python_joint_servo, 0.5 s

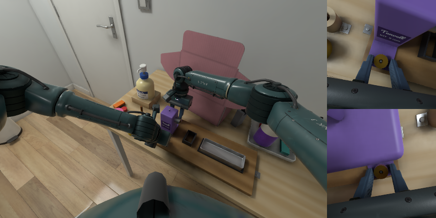R joints 77 11 -91 49 -87 83 -110, 558 -84 43, -17 10 -98, 55 84 -1, 34. L joints 89 17 -118 109 47 -55 -97, 442 -9 44, 43 -23 -87, -47 -88 0, 34. Torso joints 382. Base. Head -3 44. Camera 111 -4 534, 71 -3 -70, -5 -100 0
right.servo_j([1.339, 0.199, -1.580, 0.851, -1.524, 1.453, -1.924])
right.gripper.move(0.034)
left.servo_j([1.559, 0.305, -2.066, 1.896, 0.819, -0.962, -1.700])
left.gripper.move(0.034)
torso.move(0.382)
base.move(0.000, 0.000, 0.000)
head.move(-0.049, 0.773)

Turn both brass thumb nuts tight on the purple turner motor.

right.servo_j([1.357, 0.105, -1.621, 0.739, -1.555, 1.530, -2.542])
right.gripper.move(0.024)
left.servo_j([1.459, 0.150, -1.953, 1.792, 0.858, -1.369, -1.189])
left.gripper.move(0.022)
